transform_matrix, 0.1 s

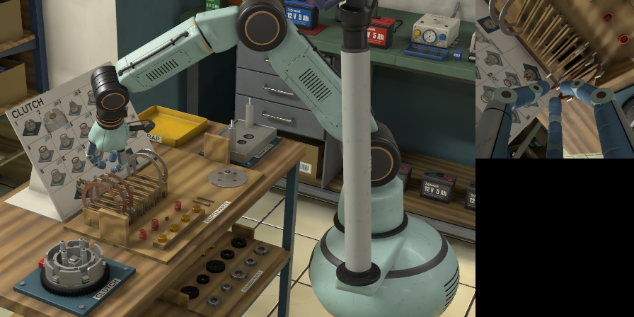R 548 183 182, 28 -30 -91, -21 91 -37, 17, tips 0 -16 147, 14 8 147, -14 9 147. Base. Camera -481 1501 1049, 41 -79 -46, -88 -48 3
matrix: -0.938 -0.206 0.278 0.548 -0.290 0.908 -0.304 0.183 -0.190 -0.366 -0.911 0.182; gripper: 0.017; thumb: 0.000 -0.016 0.147; index: 0.014 0.008 0.147; middle: -0.014 0.009 0.147
base: 0.000 0.000 0.000

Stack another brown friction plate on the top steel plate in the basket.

matrix: -0.973 -0.150 0.178 0.554 -0.187 0.958 -0.218 0.171 -0.138 -0.246 -0.959 0.181; thumb: 0.000 -0.016 0.146; index: 0.014 0.009 0.147
base: 0.000 0.000 -0.001
